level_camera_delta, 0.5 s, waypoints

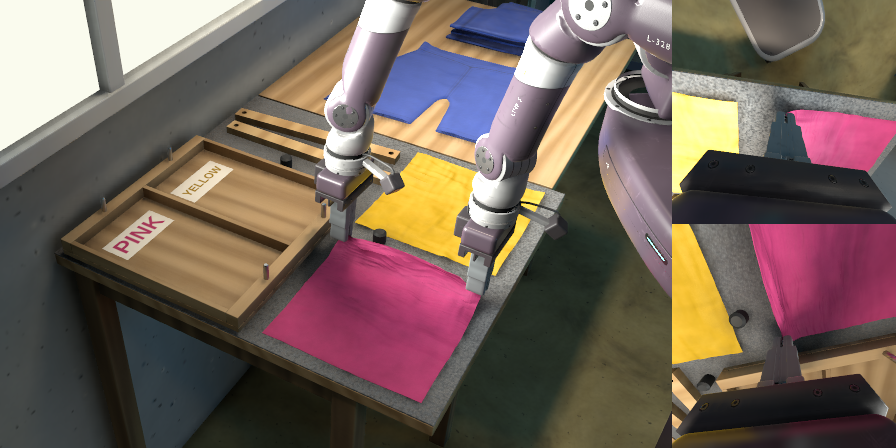R 28 806 973, -3 100 -4, -51 -5 -86, 2. L 229 807 858, -3 100 -4, -51 -5 -86, 2. Base. Camera 849, 2 63 77, 100 -2 0

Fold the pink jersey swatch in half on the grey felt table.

R494480490500500500501 L493479490500500500501 B500500500
